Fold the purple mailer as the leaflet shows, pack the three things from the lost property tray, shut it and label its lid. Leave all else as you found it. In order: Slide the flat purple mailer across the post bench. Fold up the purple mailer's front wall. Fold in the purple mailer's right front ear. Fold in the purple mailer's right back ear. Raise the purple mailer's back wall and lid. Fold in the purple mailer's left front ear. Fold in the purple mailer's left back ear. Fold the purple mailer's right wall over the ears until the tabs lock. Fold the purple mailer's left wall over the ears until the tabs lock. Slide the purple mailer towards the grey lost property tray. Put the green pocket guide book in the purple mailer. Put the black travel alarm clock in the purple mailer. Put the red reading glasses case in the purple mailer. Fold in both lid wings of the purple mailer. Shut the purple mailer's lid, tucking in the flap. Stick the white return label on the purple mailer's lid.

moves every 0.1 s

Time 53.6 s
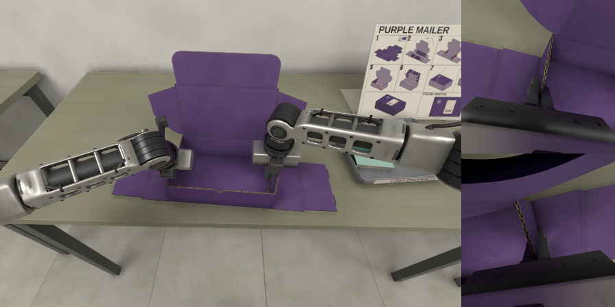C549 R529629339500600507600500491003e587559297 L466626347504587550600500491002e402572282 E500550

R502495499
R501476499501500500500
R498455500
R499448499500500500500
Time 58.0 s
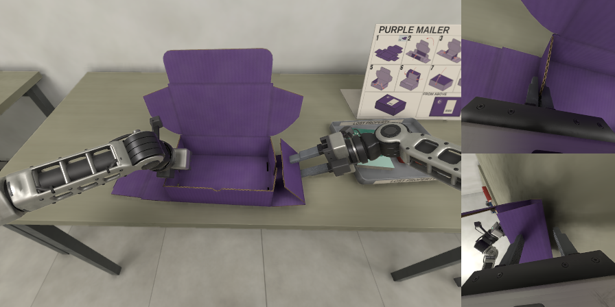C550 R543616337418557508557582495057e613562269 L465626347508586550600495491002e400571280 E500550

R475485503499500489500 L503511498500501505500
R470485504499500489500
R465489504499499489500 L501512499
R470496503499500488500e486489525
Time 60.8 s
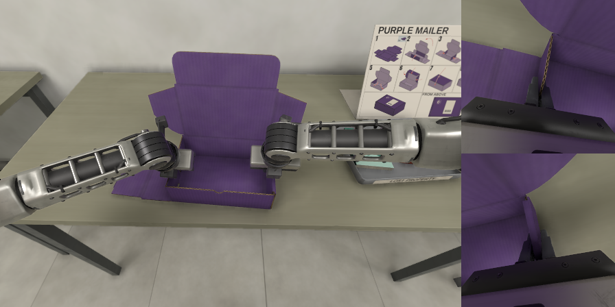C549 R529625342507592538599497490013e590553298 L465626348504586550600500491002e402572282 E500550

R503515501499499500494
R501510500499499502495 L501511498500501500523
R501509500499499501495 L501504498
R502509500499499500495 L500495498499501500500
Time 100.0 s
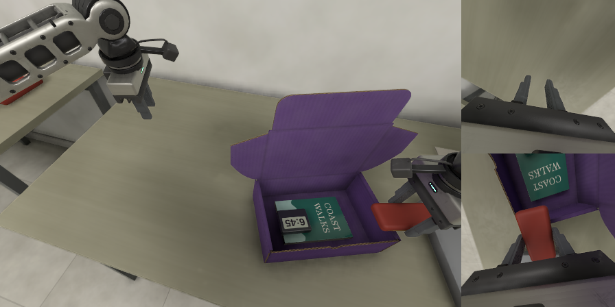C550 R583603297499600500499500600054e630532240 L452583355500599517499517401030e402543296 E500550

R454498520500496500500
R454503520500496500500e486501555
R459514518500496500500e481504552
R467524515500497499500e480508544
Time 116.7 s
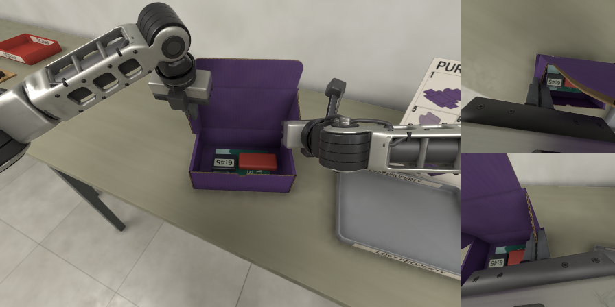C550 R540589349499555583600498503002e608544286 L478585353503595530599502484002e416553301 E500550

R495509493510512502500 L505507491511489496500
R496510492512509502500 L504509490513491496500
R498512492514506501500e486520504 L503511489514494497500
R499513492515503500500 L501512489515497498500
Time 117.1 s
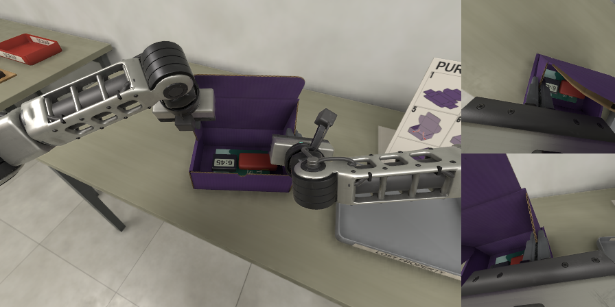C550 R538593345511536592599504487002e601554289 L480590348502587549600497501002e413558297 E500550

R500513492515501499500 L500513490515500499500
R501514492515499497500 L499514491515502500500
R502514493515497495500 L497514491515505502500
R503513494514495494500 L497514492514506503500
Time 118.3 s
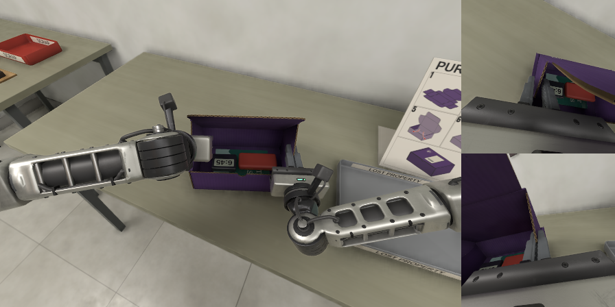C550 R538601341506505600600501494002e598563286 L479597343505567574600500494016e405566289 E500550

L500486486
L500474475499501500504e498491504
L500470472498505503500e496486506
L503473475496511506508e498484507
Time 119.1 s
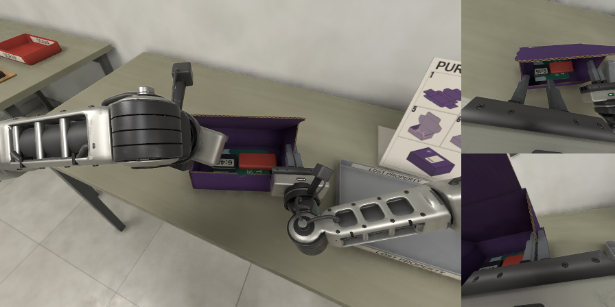C550 R538601341506505600600500494002e598563286 L490578325514576564593513465042e411557298 E500550

L525482488493516508500
L521483490493516508508e517478515
L515483493494517508500e509471512
L511484495494517508507e503468509
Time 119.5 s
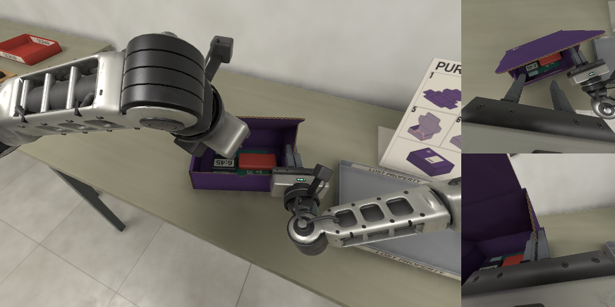C550 R538601341506505600600500494002e598563286 L498570320519583552579519441057e419547304 E500550

L507486498493516507500e501474506
Re498499503 L506487502493516507506e503480504
L507488506493516508500
L509489510493516508505
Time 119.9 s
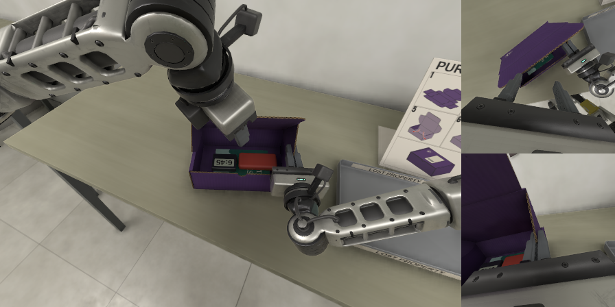C550 R538601341506505600600501494002e598563287 L501564322519590538560520422068e421538307 E500550

L510491513493516508500
L511492516493516508500
L512493518493516508500
L513494520493516508500
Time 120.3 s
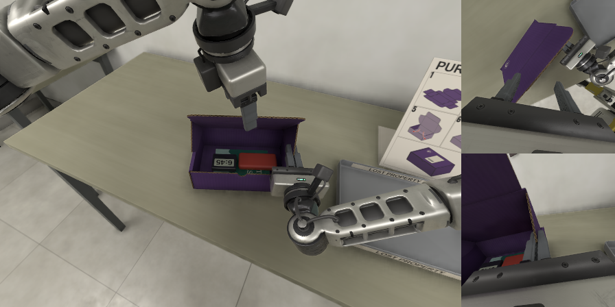C550 R538601341506505600600500494002e598563287 L506561329515596524537517408068e428533309 E500550

L514495521494516508500
L514495522494516508500
L514496523494516508500
L514497523494516508500
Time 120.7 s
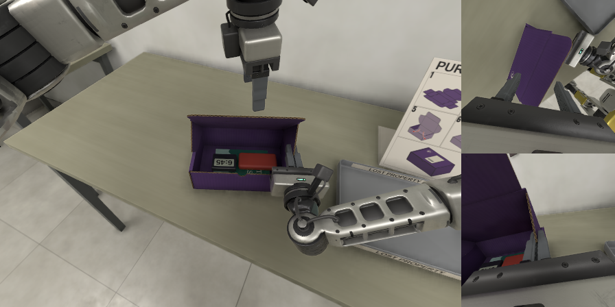C550 R538601341506505600600500494002e598563287 L512559338507599511511510401068e441528310 E500550

L514501523494515508500
L513508521494514507500
L508526512497509504500
L502541502
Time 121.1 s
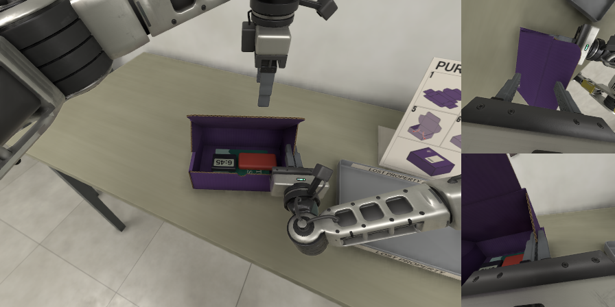C550 R538601341506505600600500494002e598563287 L517566344500600503494503400068e455526310 E500550

L498542493500500500500
L499533489
L499532489
L499535494
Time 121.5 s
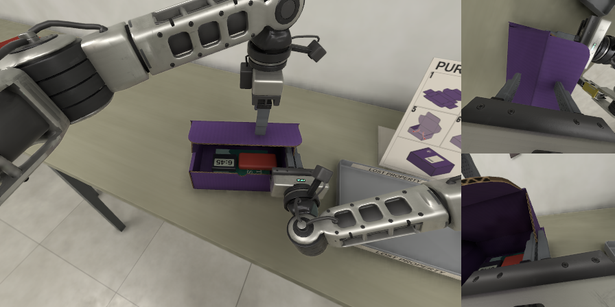C550 R538601341506504600600500494002e598563287 L516580340501600503494503400068e451536310 E500550

L500532504e498511499
R500499501 L500527511502500500483e502509499
L500519511506500500500e498507499
L500511509510500499500
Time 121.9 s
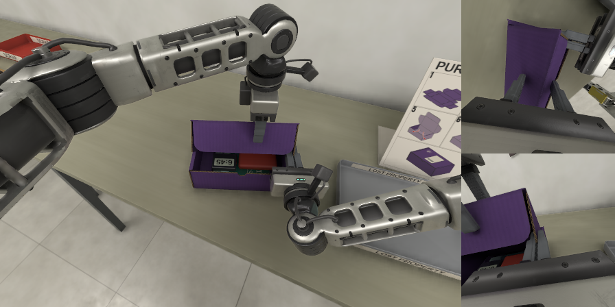C550 R538601341507505600600500493002e598563287 L517589343500600506494506400051e451540310 E500550

hold
L499503503503499500500
hold
L500501502
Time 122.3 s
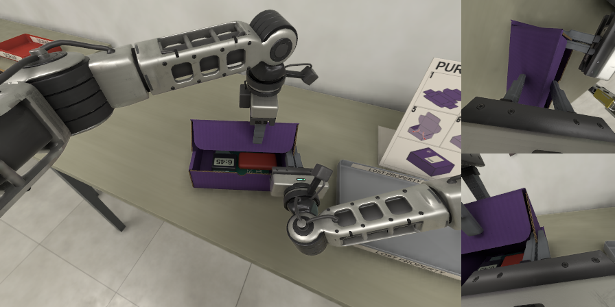C550 R538601341507506600600500493002e598563287 L517590344501599511494511401051e450540310 E500550

R500500500500500500514
hold
hold
L500501502501500500497
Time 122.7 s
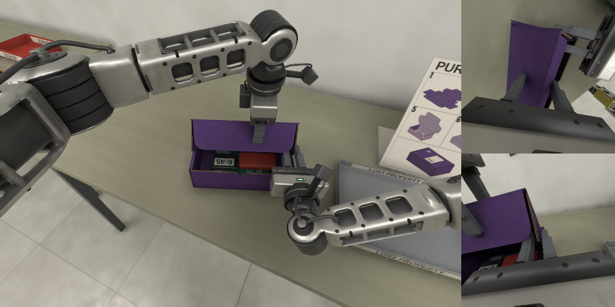C550 R538601341507506600600500493016e598563287 L517590344501599512494512401051e450540310 E500550

R500500497 L500501502501500500496
R500499483 L500501502501500500509
R502499468e508510487
R514499461e521513472
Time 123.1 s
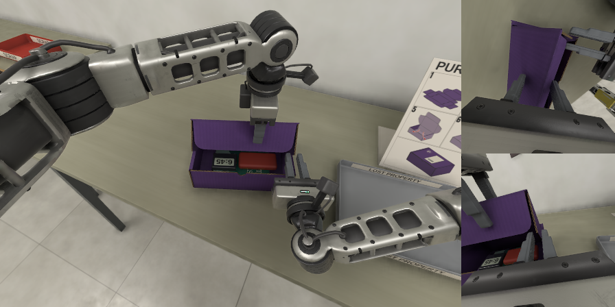C550 R539601332506506600600500494016e599565284 L517590344501599512494512401050e450540310 E500550

R528498463e531505464 L500502501501499500500
R541498472e536489465 L499508497508499500500
R545499483e535478469 L499515493515500499500
R529500492 L499519491518500499500
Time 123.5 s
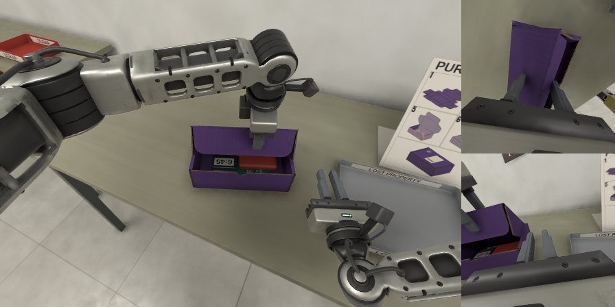C550 R556600321507506600600500493016e614562269 L517593342501596527494527404051e447542310 E500550

R510501498 L499519492518500499500
R501501501 L499518493517500499500
L499517495515500499500
L499515496513500499500
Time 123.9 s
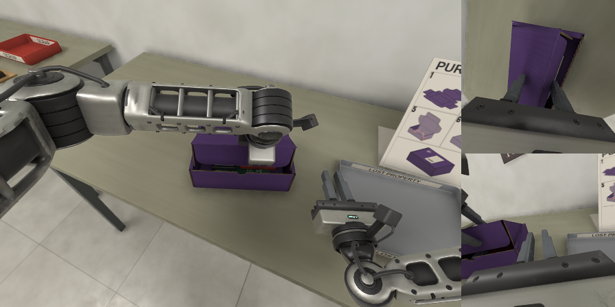C550 R557600321506506600600500494016e615560267 L516600339503587549495550413051e443546309 E500550

L499513497510500499509
L499509496500500500500
L499504495491500501510
L499502494487500501500
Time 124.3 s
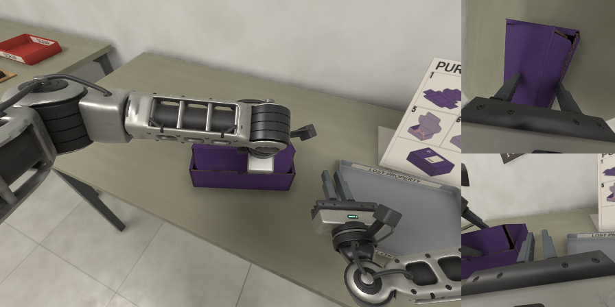C550 R557600321507506600600500493016e615560267 L516603337503588547494548412071e443548308 E500550

L500501493487500501509
L500501491486500501500
L500501492486500501505
L499505491484500501500
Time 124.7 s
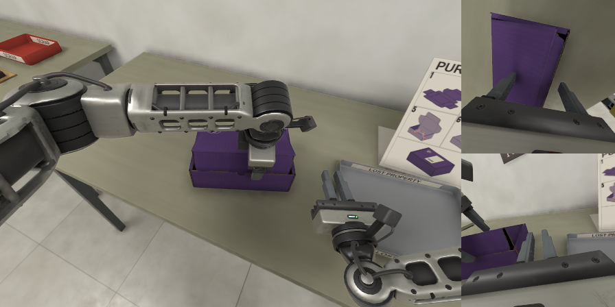C550 R557600321507506600600500493016e615560267 L516603334502596529494529404086e443548308 E500550

L499509491482500501500
L500511492482500501500
L500512495483499500500
L500512497488499500500
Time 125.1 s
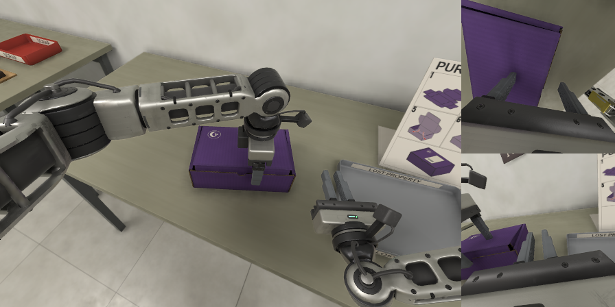C550 R557600321507506600600500493016e615560267 L516608331501600504494505400085e446550308 E500550

L500509498493500501500
L500491499
L500475500498499500495e499485504
L499476506500492500500
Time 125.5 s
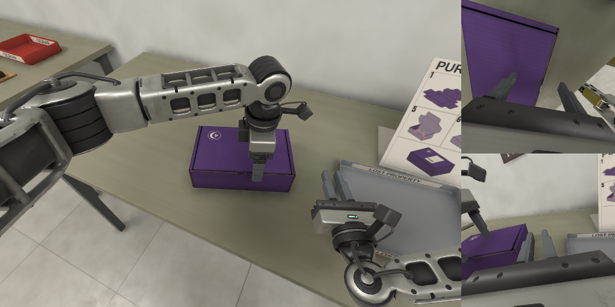C550 R557600321507506600600500493016e615560267 L516602331500600500496500400080e447548308 E500550

L499487511500485500493
L500493513500481500500
L500493513500481500496
L500493512500481500500
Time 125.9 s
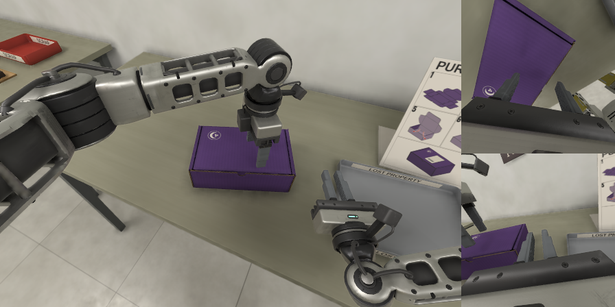C550 R557600321507506600600500493016e615560267 L516599336500600500523500403073e449546309 E500550

L499494512500481500496
L499494513500481500500
L500494513500482500496
L500494512500482500500
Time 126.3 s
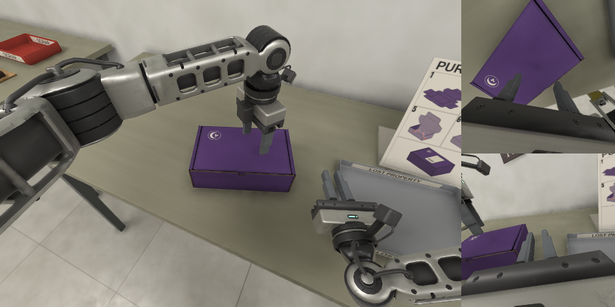C550 R557600321507506600600500493016e615560267 L516596342500600500550500413065e451545309 E500550

L500494512501481500496
L500494513501481500500
L500494513500482500495
L499494513500482500500
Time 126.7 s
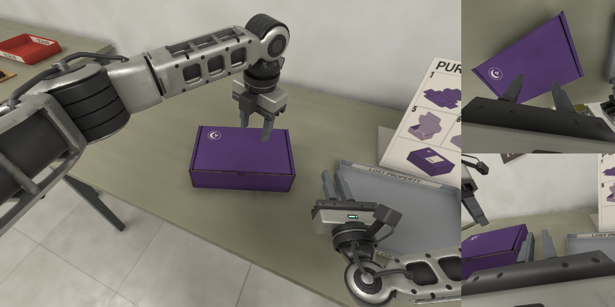C550 R557600321507506600600500493016e615560267 L516593347500600500572500431056e454543309 E500550

L499493512500481500496
L500493512500481500500
L500494512500481500496
L500494512500482500500e508491499
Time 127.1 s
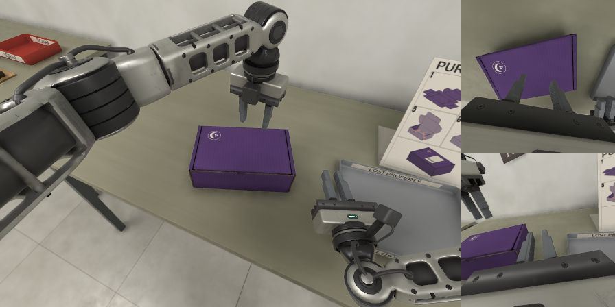C550 R557600321507506600600500493016e615560267 L515591352500600500589500454048e458541308 E500550

L499494513501482500496
L500494513501481500500
L500494513500481500496
L500493512500482500500
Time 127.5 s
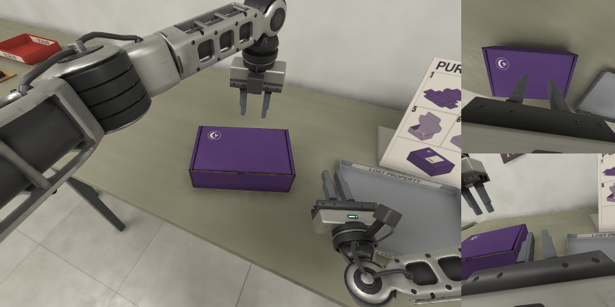C550 R557600321507506600600500493016e615560267 L515588357500600500598500478040e463538308 E500550

L499494511500483500500
L499497507500489500500
L500499503
hold
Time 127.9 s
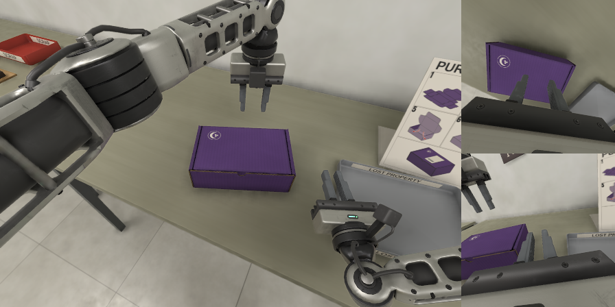C550 R557600321507506600600500493016e615560267 L515586361500600500600500494040e468535307 E500550

hold
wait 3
L500501499
hold
hold
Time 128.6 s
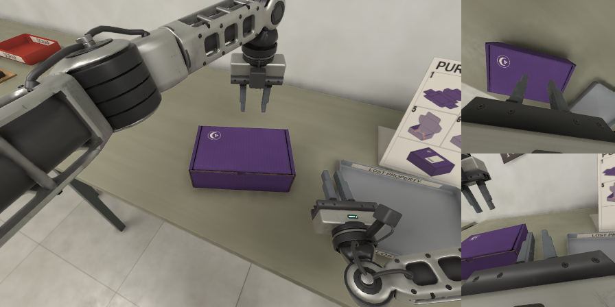C550 R557600321507506600600500493016e615560267 L515587360500600500600500494040e467536307 E500550

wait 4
B499500497
B497500488
B494500476
B491500463
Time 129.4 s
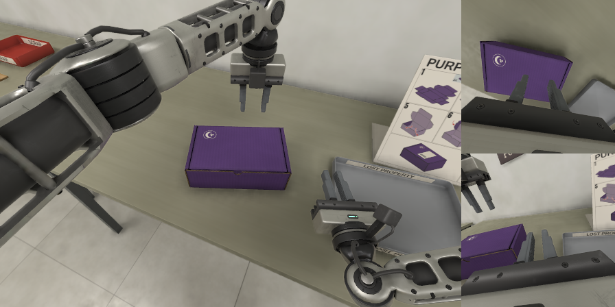C550 R557600320507506600600500493016e616560265 L515587360500600500600500494040e468536306 E500550

R501500499 B488501451
L502500500 B486501441
B484501434
B483501429
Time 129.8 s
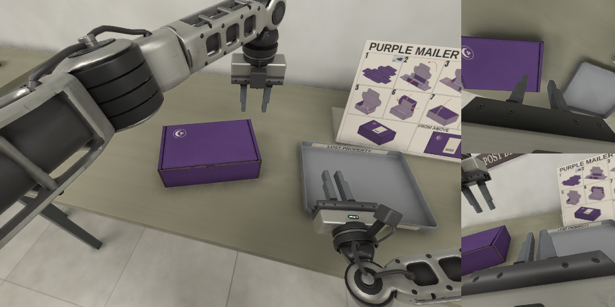C550 R557600320507506600600500493016e616560267 L516587361500600500600500494040e468535306 E500550

B482501425
B482501424
B482501426
B483501430
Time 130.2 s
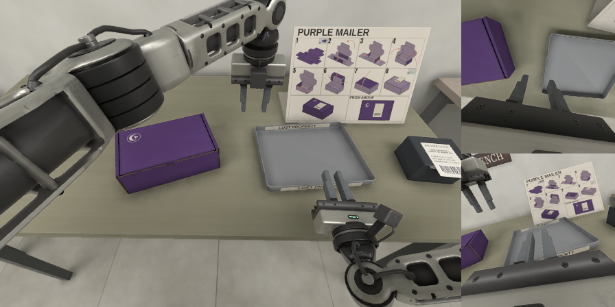C550 R557600320506506600600500493016e615560267 L516587361500600500600500494040e468535306 E500550

R500500500 B485501436
B487501444
B489501454
L499500500 B491500465
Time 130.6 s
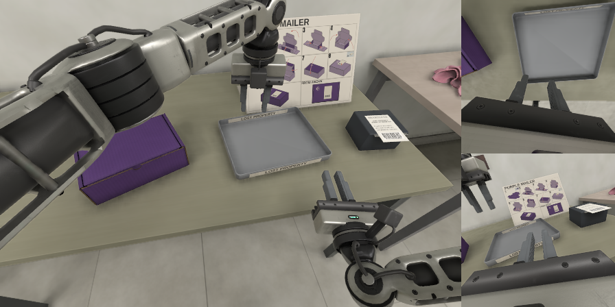C550 R557600320506506600600500494016e616560265 L516587361500600500600500494040e469535306 E500550

R499500501 B494500478
R499500501 B498500490
L498501501
R499500501
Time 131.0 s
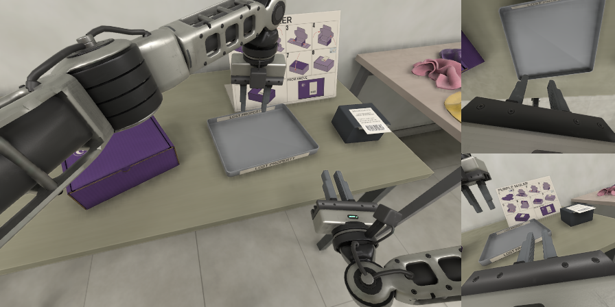C550 R557600321507506600600500493016e615560267 L515587360500600500600500494040e467536307 E500550

hold
hold
hold
hold
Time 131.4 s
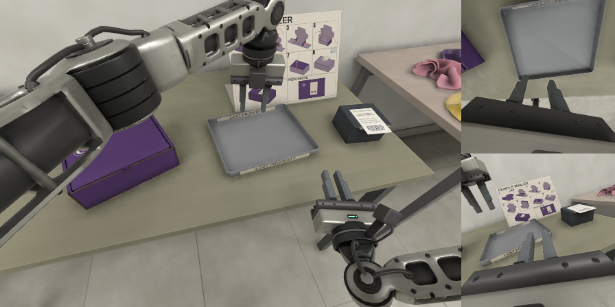C550 R557600321507506600600500493016e615560267 L515587360500600500600500494040e467536307 E500550

R510501506500499492500
R520503511500497484503
R524504513500497481500
R524504513501497481500
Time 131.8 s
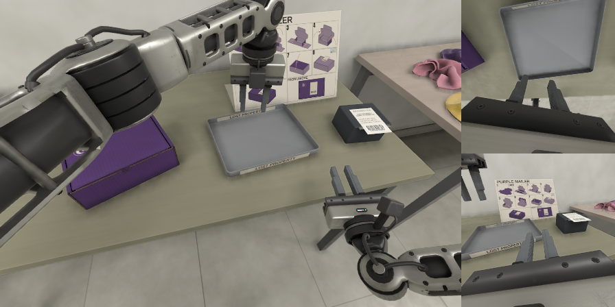C550 R565601325504504600597478497019e619556264 L515587361500600500600500494040e467536307 E500550

R524503513501497481500
R523503513500497481500
R523503513500497481500
R524504513500497481507
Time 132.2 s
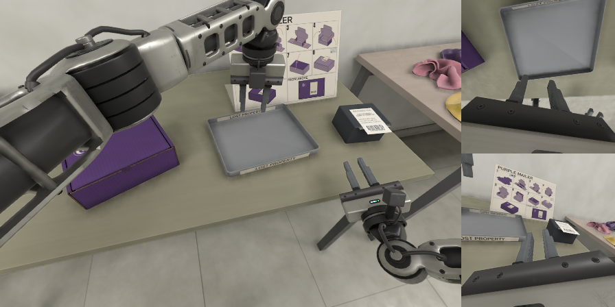C550 R575603331500503600587451501019e623550260 L515587361500600500600500494040e467536307 E500550

R523504513500497481500
R523504513500497481500
R523504513500497481500e505494490
R524504513500497481500
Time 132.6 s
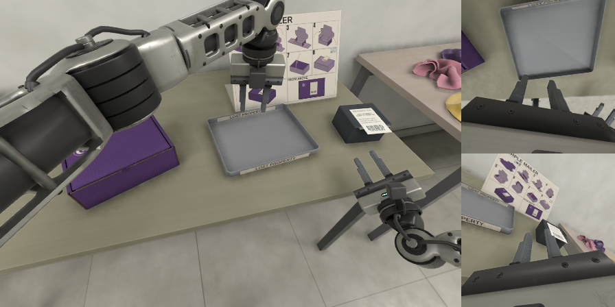C550 R585604336497504600569428505026e625547257 L515587361500600500600500494040e467536307 E500550

R524504513500497481500
R523504513501497481500
R523504513501497481500
R524504513500498482500
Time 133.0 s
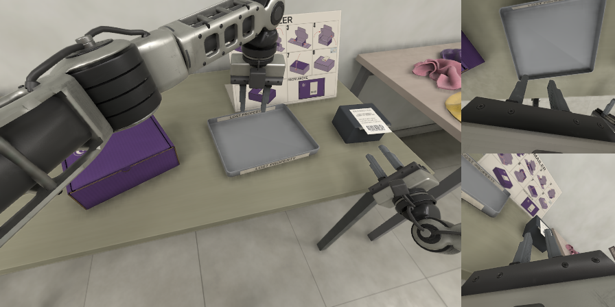C550 R594606341493504600548413507026e626545255 L515587361500600500600500494040e467536307 E500550

R524504513500498482500
R523504513500497481500
R523504514500497481500
R522505516500497481500
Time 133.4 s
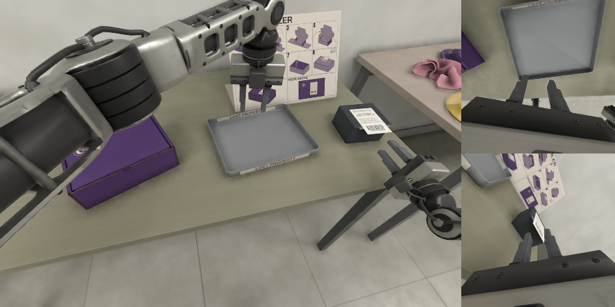C550 R606608348491507599518402509026e626544256 L515587361500600500600500494040e467536307 E500550

R520509522500497482500
R518511526500498484500e491507521
R511508518500499491500
R504502507
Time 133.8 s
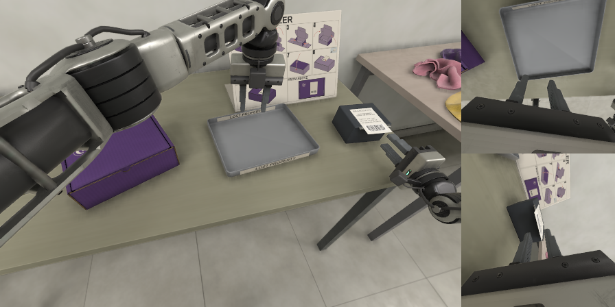C550 R612611356489509599499400509026e623546262 L515587360500600500600500494040e467536306 E500550

R500500500500500500500
hold
R500500502
R499500512
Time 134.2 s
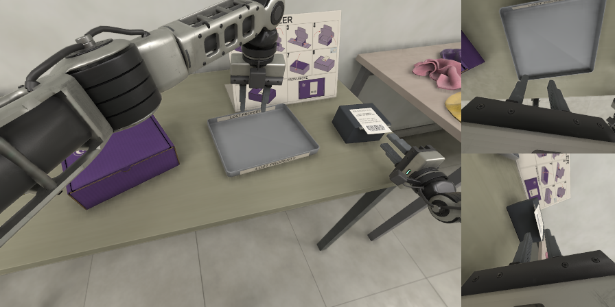C550 R612611357489509599499400509026e623546262 L515587361500600500600500494040e467536307 E500550

R497500522
R496500525
R497501522
R499500513
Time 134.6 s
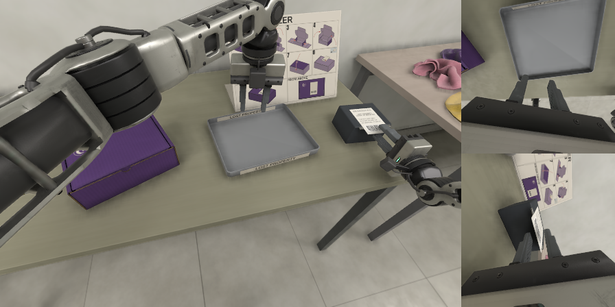C550 R611611367489508599499400508026e619549269 L515587360500600500600500494040e467536307 E500550

R500500504
hold
R500500500500500500474
R500500500
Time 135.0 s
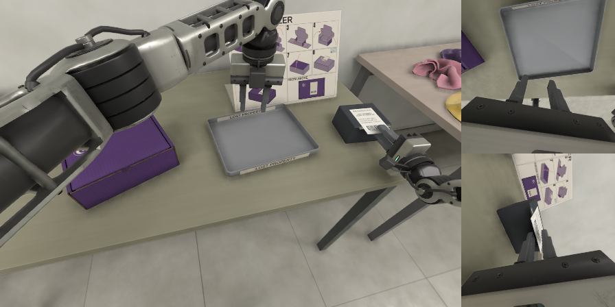C550 R611611368489509599499400509015e619549269 L515587361500600500600500494040e467536307 E500550

hold
hold
hold
hold
R490482494 L477500501500496500500
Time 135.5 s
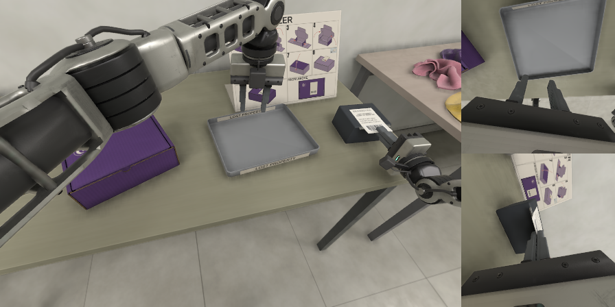C550 R611611367489509599499400509000e619549269 L515587360500600500600500494040e467536307 E500550

R478464488500498500500 L455500501500491500500
R461463485500497500500e514477480 L443499500500489500500
R452473489501496500500 L445500500500489500500
R447486492501495500500 L447501502500490500500
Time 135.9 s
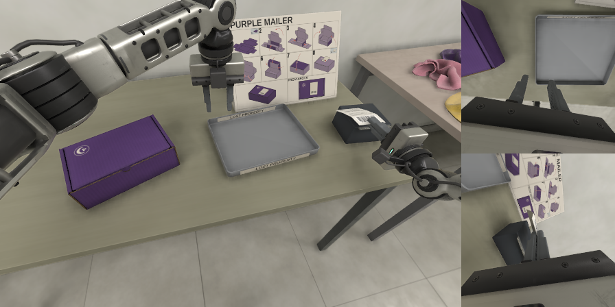C550 R596598363485508599499400508000e624542262 L494587361500600500600500509040e444540310 E500550

R445493493500496500500 L447501501499490500500e454503495
R443496493500496500500 L446499501499489500500
R443498494501495500500e489506520 L446499501500489500500
R443499495501495500500e486506524 L447500501500490500500
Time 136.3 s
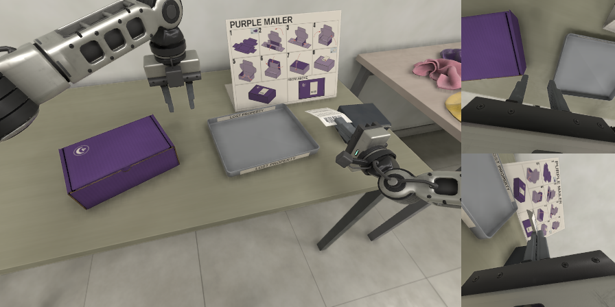C550 R569596360478508597498400508000e621544268 L467587362500600500596500526040e424542307 E500550

R443499494501495500500e484509524 L447501501500490500500
R443500493500496500500e482511524 L447500501499490500500
R444499494500496500500e479511525 L447499501499490500500
R443499494500495500500e475512526 L447500501500489500500
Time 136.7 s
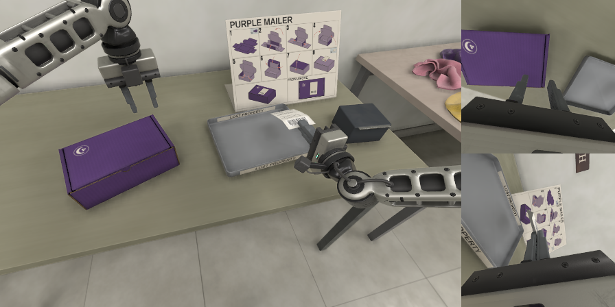C550 R547596357473508596498400507000e613548279 L447587362501600500592500539040e410542301 E500550

R443499494500495501500e473512526 L447501501500489501500
R443499494500496501500e470513525 L447500501500490501500
R444499494500496500500e468514523 L450499501500491500500
R444499493501496500500e465513522 L469500501500494500500
